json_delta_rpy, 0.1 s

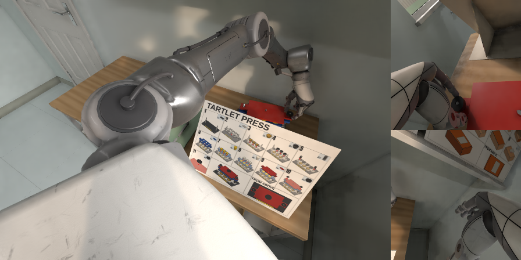R 573 -42 542, 0 0 -100, 100 0 0, 104, tips 9 -10 133, 25 112 135, 7 113 135, -11 113 131. L 723 256 118, 0 0 -100, 25 97 0, 20, tips 14 -25 134, 18 -75 135, 7 -47 70, -11 -45 63. Base. Head 58 53. Camera 97 64 652, 32 51 -80, 84 -54 0

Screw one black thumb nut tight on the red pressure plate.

{"left": {"position": {"x": -0.2, "y": -0.4, "z": -0.4}, "rotation": {"roll": -0.1, "pitch": 0.1, "yaw": 0.5}, "grip": 0.22, "middle": {"middle_x": 0.0, "middle_y": 0.0, "middle_z": 3.7}, "ring": {"ring_x": 0.0, "ring_y": 0.7, "ring_z": 1.2}}}
